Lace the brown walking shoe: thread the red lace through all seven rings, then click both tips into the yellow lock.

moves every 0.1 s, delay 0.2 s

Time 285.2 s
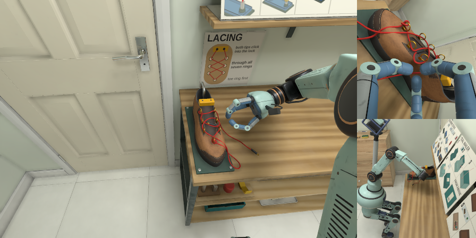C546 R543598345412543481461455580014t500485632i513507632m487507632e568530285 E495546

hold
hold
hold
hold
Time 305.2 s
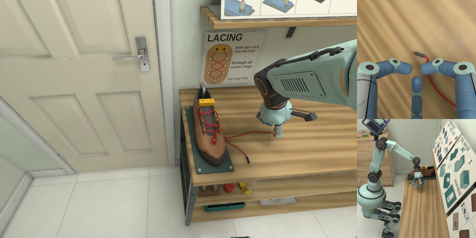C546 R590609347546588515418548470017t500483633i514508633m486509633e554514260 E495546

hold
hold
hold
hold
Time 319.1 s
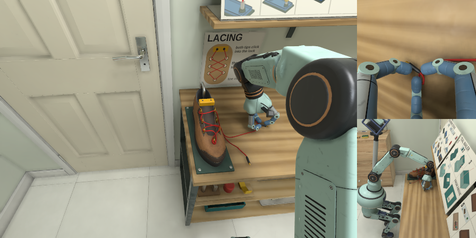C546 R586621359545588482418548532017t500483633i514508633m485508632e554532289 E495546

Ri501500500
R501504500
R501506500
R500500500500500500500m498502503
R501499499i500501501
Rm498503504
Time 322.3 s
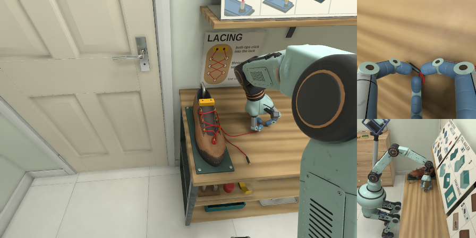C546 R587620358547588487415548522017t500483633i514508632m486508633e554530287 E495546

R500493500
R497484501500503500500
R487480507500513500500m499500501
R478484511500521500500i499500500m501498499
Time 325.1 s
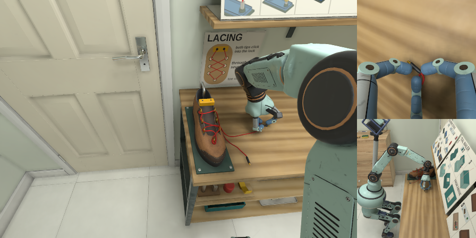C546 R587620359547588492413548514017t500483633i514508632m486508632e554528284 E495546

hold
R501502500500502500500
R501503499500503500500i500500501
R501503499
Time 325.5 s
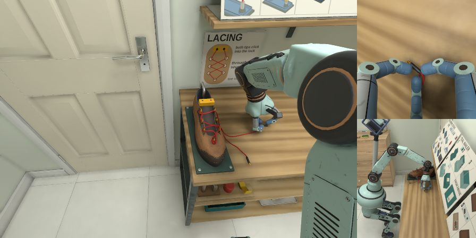C546 R587620359547588492413548514017t500483633i514508632m486508632e554528284 E495546

Rm499501502
Ri501501502
hold
R501503500
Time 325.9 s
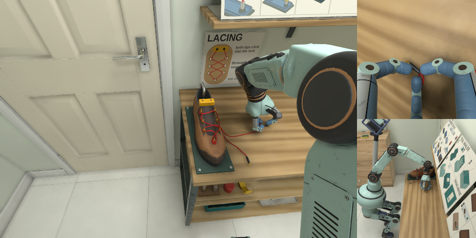C546 R587620358547588491414548516016t500483633i514508632m486508632e554528285 E495546

R501504500
R501506500i502502502
R500500500m499502502
R501500500
hold
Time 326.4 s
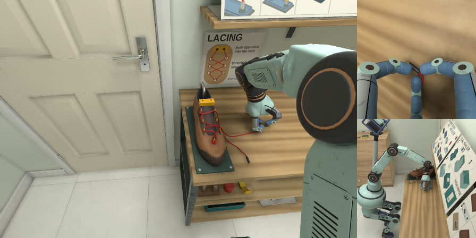C546 R587620359547588491414548516016t500483633i514507632m486507632e554528285 E495546

hold
hold
Ri501502501
R501501500
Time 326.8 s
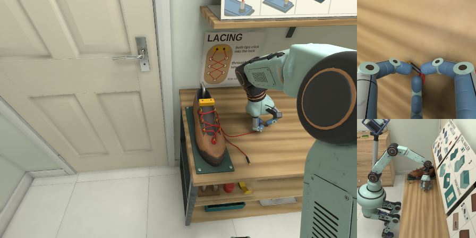C546 R587620358547588491414548516017t500483633i514508633m486509633e554528285 E495546

R501496500500501500500
R500490499500502500500i502502501m498501501
R497486498503509503500i501500500m499500500
R494486496506517506500i500499499m500499499
R492491495507523508500
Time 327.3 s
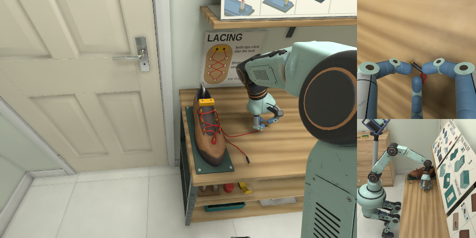C546 R587617358546588490414547519019t500483633i515510634m485510634e554528284 E495546

R491496494508525509500i499499499
R491499494508526510500
R491499493508526510500
R491499494509526510500
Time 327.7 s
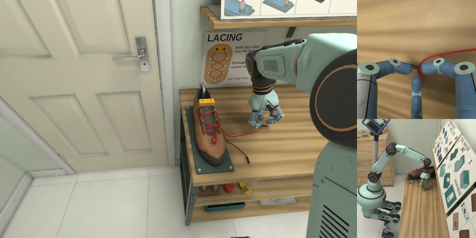C546 R583614356531594488421533552018t500483633i515509633m485509633e556526282 E495546

R490499494509526510500
R491499493508526510500
R491499493508525510500
R493500494507521508500
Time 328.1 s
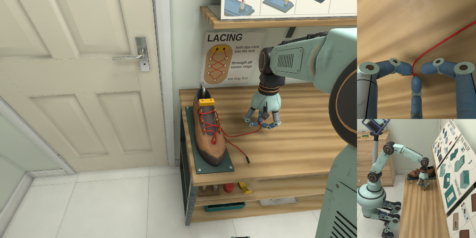C546 R579614353512599492445514582018t500483633i515509633m485509633e557523277 E495546

R494500495505516506500
R497500497503510504500
hold
hold
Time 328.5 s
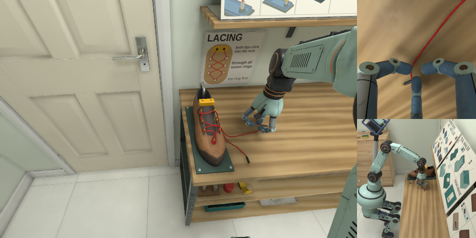C546 R575614351500600499470501595018t500483633i515509633m485509633e558520272 E495546

R499508499500497500500
R499515497500496499500
R500516498500497499500
R500513499
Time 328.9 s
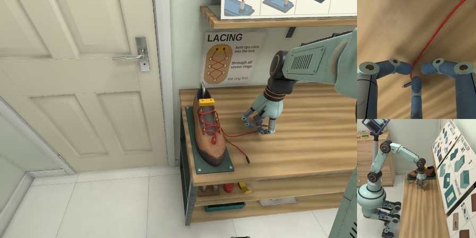C546 R575616350500600500469500595018t500483633i515509633m485509633e558519271 E495546

R500508500
hold
hold
hold
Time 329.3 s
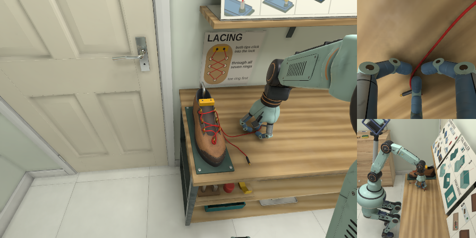C546 R575621350501600500467500595018t500483633i515509633m485509633e558520273 E495546

R500501500
R500503500
R500504500
R500504500
R500504500
R500504500
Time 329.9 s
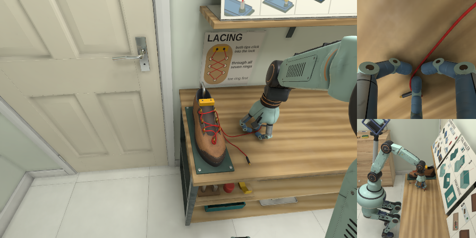C546 R575622350501600500467500595018t500483633i515509633m485509633e558520273 E495546

R500500500
hold
hold
hold
R500500500
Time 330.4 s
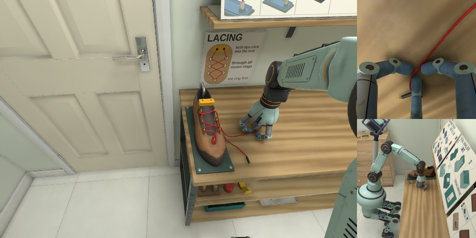C546 R575622350501600500467500595018t500483632i515509633m485509633e558520273 E495546

hold
Rt500505500i496497500m504497500
hold
Ri496497500m505497500
Rt500504500i496498500m505498500
Rt500504500i496498500m505498500
Rt500504500i495498500m505498500
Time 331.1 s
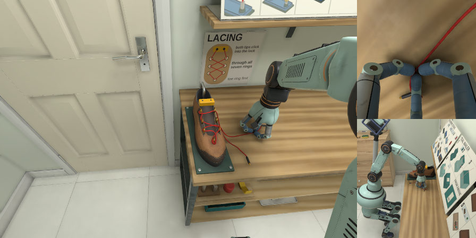C546 R575622350501600500467500595008t500488632i511506633m489506633e558520273 E495546

Rt500505500i495497500m505497500
Rt500505500i495497500m505497500
R500501500t500505499i495497499m505497499
Rt500501499i494496499m504497499
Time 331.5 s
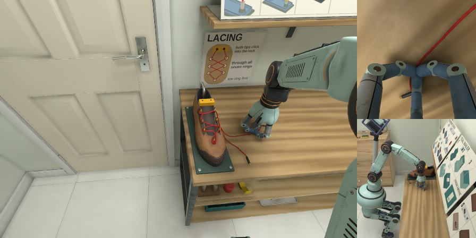C546 R575622350501600500467500595000t500492633i507504634m494504634e558520273 E495546

Rt500503498i497498497m503498497
Rt500506496i494496495m506496495
R500502499i493496494m507496494
R500501500
R500501500t500506496
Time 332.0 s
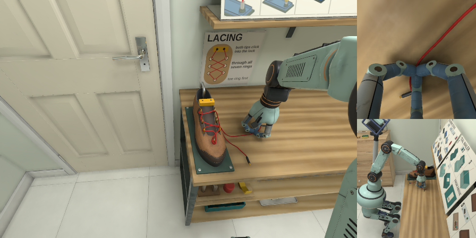C546 R575622350501600500467500595000t500493634i506504634m494504634e558520273 E495546

hold
hold
R501495500
R502490500
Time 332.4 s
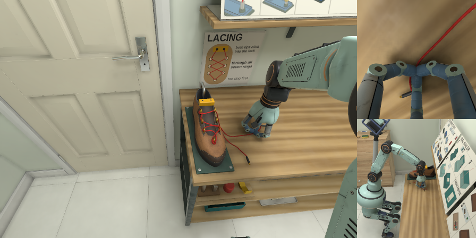C546 R575622350501600500467500595000t500493634i506504634m494504634e558520273 E495546

R503482500501500500500
R504475500502500500500
R505469501503500501500
R506465501503500501500
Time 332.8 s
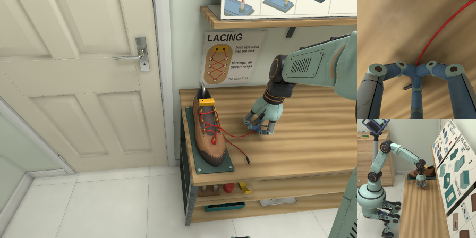C546 R576616350500600501467499595000t500493634i506504635m494504634e558519271 E495546

R506462501504500500500
R505463501504500500500
R506463501504500501500
R506464501503500501500
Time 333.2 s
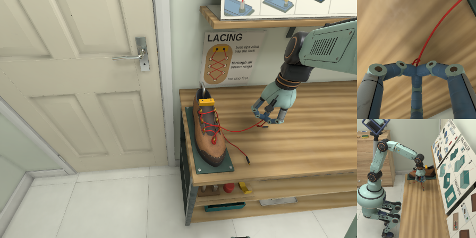C546 R579600351500600506467494594000t500493634i506504635m494504634e557516265 E495546

R505470501503500500500
R503478501502500500500
R502488500
hold
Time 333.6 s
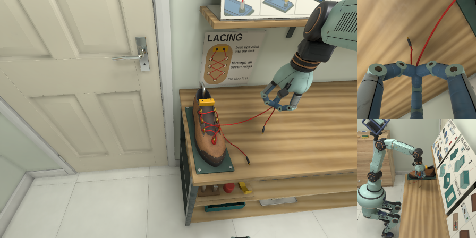C546 R581586351499599511468489594000t500493634i506504635m494504634e557514261 E495546

hold
hold
hold
hold
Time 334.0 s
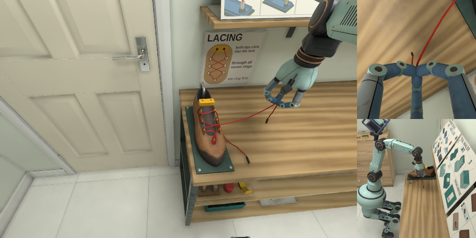C546 R581584351499599511468489594000t500493634i506504635m494504634e557514260 E495546

hold
hold
hold
hold
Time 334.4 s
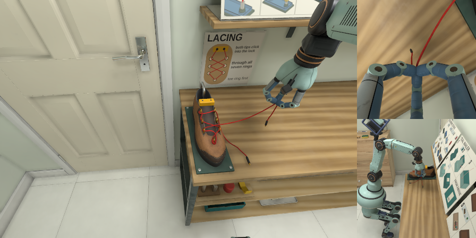C546 R581584351499599511468489594000t500493634i506504635m494504634e557514260 E495546

hold
hold
hold
hold
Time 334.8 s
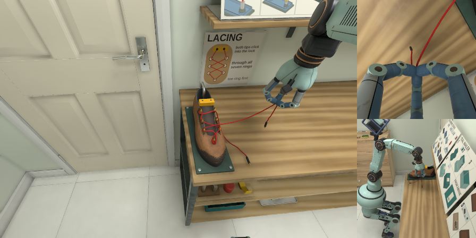C546 R581584351499599511468489594000t500493634i506504635m494504634e557514260 E495546

hold
hold
hold
hold
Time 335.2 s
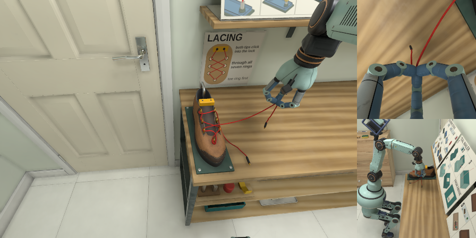C546 R581584351499599511468489594000t500493634i506504635m494504634e557514260 E495546

hold
hold
hold
R497505503501500500500
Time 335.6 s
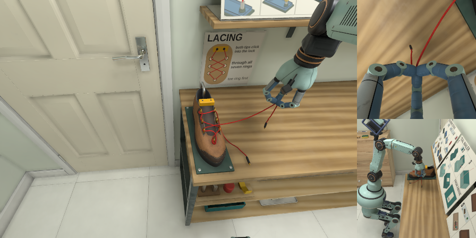C546 R581584351499599511468489594000t500493634i506504635m494504634e557514260 E495546

R495510507502500500500
R491515510503500500500
R487519512
R482519513
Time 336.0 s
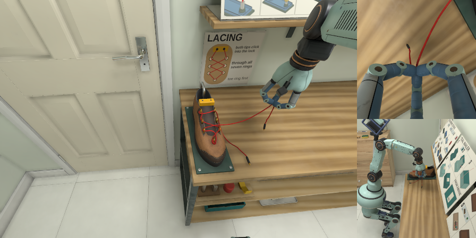C546 R580587353499599513467487594000t500493634i506504635m494504634e557514261 E495546

R478519514501500500500
R477520513
R478522512
R481525511
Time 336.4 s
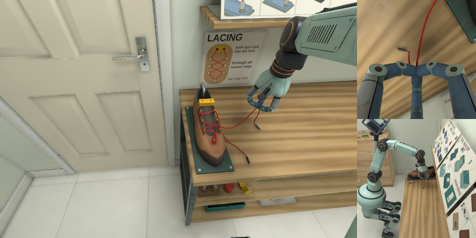C546 R571596359499599515468485593000t500493634i506504635m494504634e556516265 E495546

R484527510
R487527508
R489527507
R492525505
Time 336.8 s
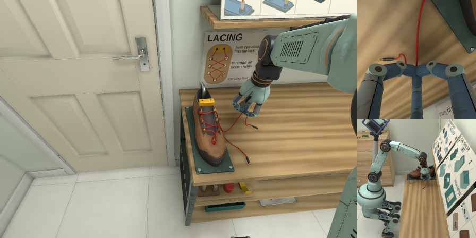C546 R563607363499599515468485593000t500493634i506504635m494504634e555518270 E495546

R495522503
R496518502
R497513501
R499507501
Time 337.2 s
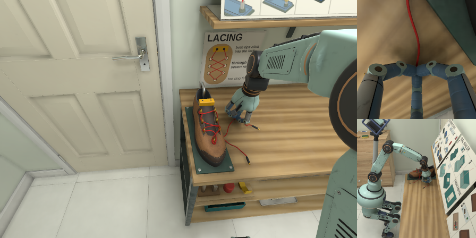C546 R560618365499599515468485593000t500493634i506504635m494504634e555521275 E495546

hold
hold
hold
Rt500505496i494497495m505496495
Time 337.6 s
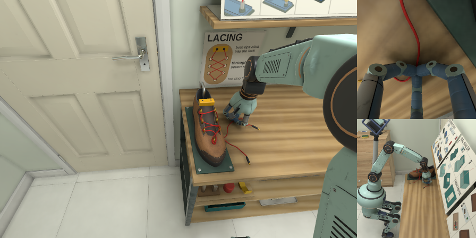C546 R560620366499599515467485593000t500493634i506504635m494504634e555522276 E495546

Rt500499498i500500497m500499497
Rt500493499i506503498m494503498
Rt500491499i508504498m492504499
Rt500492500i507504500m492504500
Rt500496500
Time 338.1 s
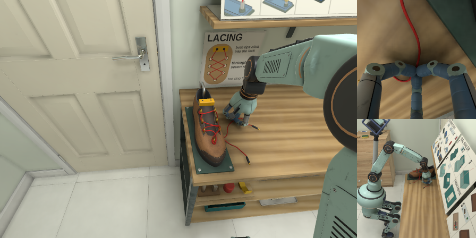C546 R560620366499599515467485593004t500489633i509505632m492505632e555522276 E495546

hold
hold
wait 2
R500493500
R501487500498498500500
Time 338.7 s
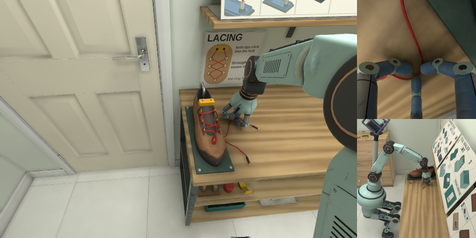C546 R560620366499599515467485593017t500483633i514508633m486508632e555522276 E495546

R507486498492493496500
R514490496485487491500
R518494495480483488500
R520498494478481487500
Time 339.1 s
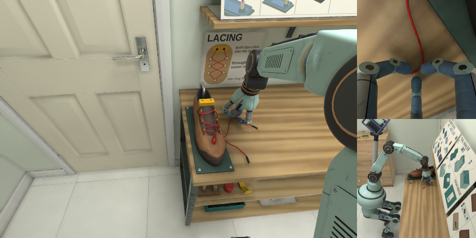C546 R561616365500599511463490592017t500483633i514508633m485508632e555523277 E495546

R520500494478481487500
R519500494478481487500
R516501496481484489500
R512501497486489491500
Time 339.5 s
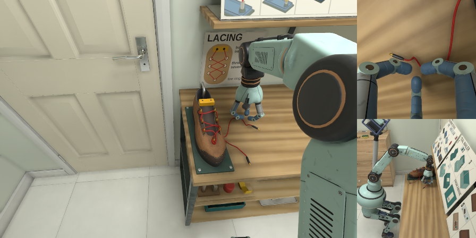C546 R570614362519597483441525577017t500483633i514508633m485508632e554531288 E495546

R507501498492494495500
R502500499
hold
hold
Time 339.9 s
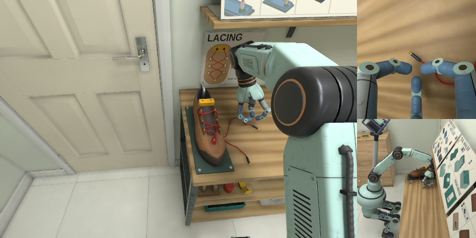C546 R576614360535588468434547558017t500483633i514508633m485508632e553538295 E495546

R503508493500499499500
R505515487
R504516490500500499500
R502514496
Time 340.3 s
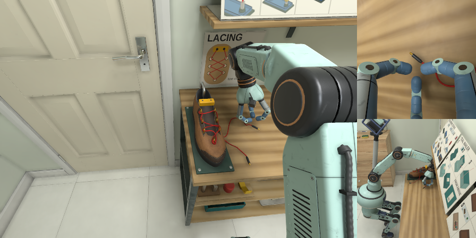C546 R576615359536588468434548557017t500483633i514508633m485508632e553537294 E495546

R500509500
hold
R500500500
Rm500501501
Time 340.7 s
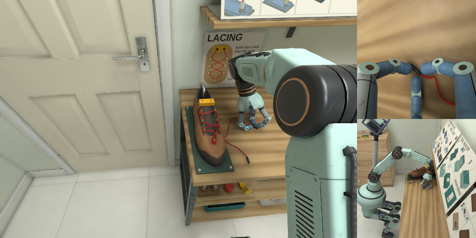C546 R577621356537587468434549557017t500483633i514508632m486508632e553537294 E495546

Rt500506500i496498500m504498501
hold
Ri496498500m504498500
Rt500505500i496498500m505498500
Rt500505500i496498500m505498500
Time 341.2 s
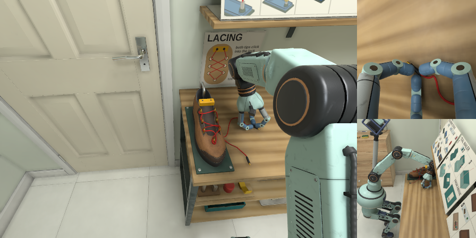C546 R577621356537587468434549557009t500488633i511506633m488506633e553537294 E495546

Rt500505500i496498500m505498500
Rt500500499i499500499m501499499
R500501500t500501498i496498496m504498496
Rt500501498m504497496
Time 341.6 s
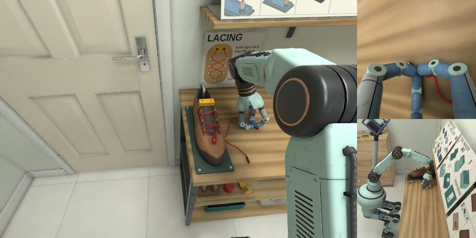C546 R577621356537587468434549557002t500493633i509505634m491505634e553537294 E495546

Rt500503499i495498497m505497497
Ri495498497m505498497
hold
hold
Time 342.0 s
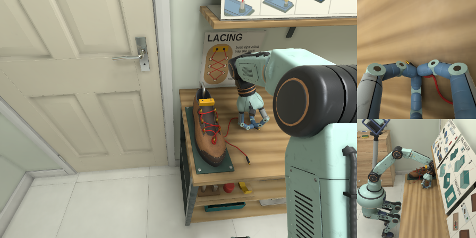C546 R577621356537587468434549557002t500493631i509505633m491505633e553537294 E495546

R500498500
R500495500501500500500
R499493499503499502500
R497491499507498504500
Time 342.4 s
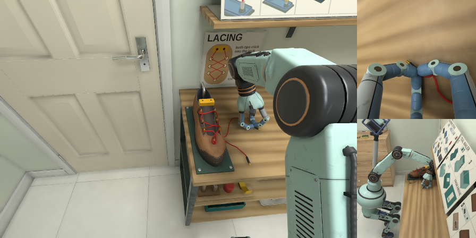C546 R577620356537587468434549557001t500493632i509505633m491505633e553536294 E495546

R494491498514495508500
R492491496520493511500
R490489495523492513500
R489484495522492513500
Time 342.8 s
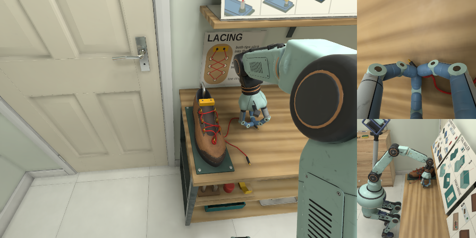C546 R575617356530594484427534560001t500494632i509505633m492505633e554530286 E495546

R487466492515492510500
R486448489508492505500
R484439488504491503500
R484438488502492502500
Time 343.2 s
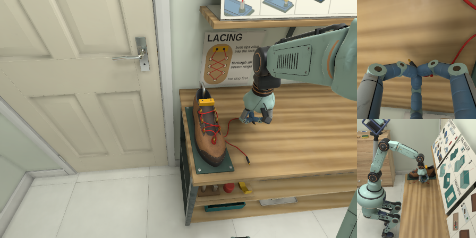C546 R570606354515598513417506556001t500494632i509505633m492505633e554516266 E495546

R485438488501492501500
R485438488501492500500
R484437488501492501500
R484437487500492501500
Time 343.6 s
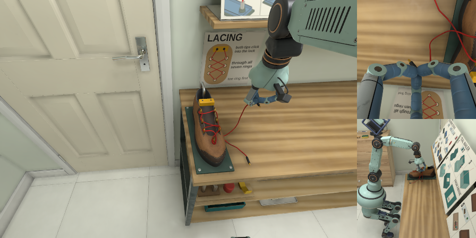C546 R563579349511598518411502545001t500494632i509505633m492505633e553511251 E495546

R482439488501492501500
R478440489502491501500
R472443490502491501500
R465447491502491501500
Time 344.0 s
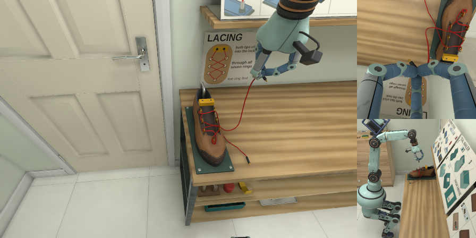C546 R555551344508597522406500534001t500494632i509505633m492505633e553509245 E495546

R458453493503491501500
R452457493504491501500
R446465494504490502500
R443475496503490502500
